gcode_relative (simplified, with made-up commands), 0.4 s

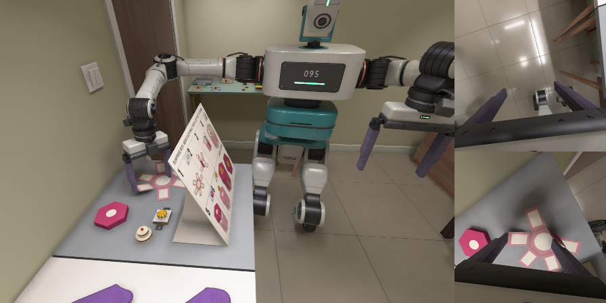R 447 -496 22, 7 -4 -100, -84 53 -8, 116. L 427 198 172, 0 0 -100, 0 -100 0, 128. Base. Camera 943 -115 512, -82 -19 -55, -22 98 -1

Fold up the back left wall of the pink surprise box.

T1 G91 G1 X-1.0 Y1.3 Z-14.9 A2.5 B3.5 C-0.2 S113.1
